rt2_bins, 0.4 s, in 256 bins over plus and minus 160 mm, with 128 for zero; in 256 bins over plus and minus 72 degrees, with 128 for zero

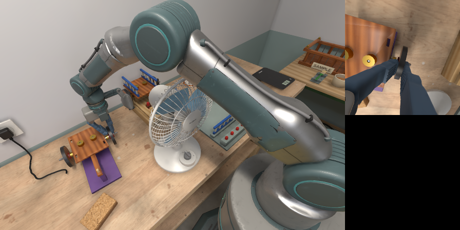R 681 152 97, -1 -2 -100, -26 -97 2, 11. Base. Camera 134 322 658, 49 -52 -70, -75 -66 -4

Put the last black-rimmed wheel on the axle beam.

0 128 128 128 128 128 128 179 128 128 128
